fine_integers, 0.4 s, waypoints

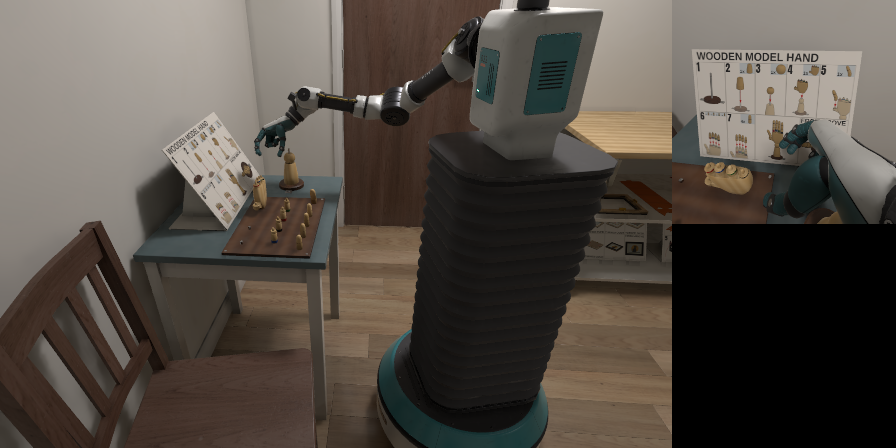R 586 -488 887, 25 54 -80, 91 -41 1, 63, tips 15 8 124, 23 86 125, 6 86 126, -10 41 66, -22 39 60. Base. Camera 537 874 1366, -11 -86 -50, -99 14 -2
58622,-48822,88659,-22652,-14690,-7541,6291,1508,779,12437,2334,8588,12548,632,8552,12559,-1017,4057,6635,-2152,3864,5969,0,0,0

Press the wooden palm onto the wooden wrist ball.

61992,-43257,85666,-21969,-16400,-6340,6295,1506,777,12441,2329,8569,12548,633,8546,12563,-1022,4059,6584,-2103,3914,5931,-1,-2,-2
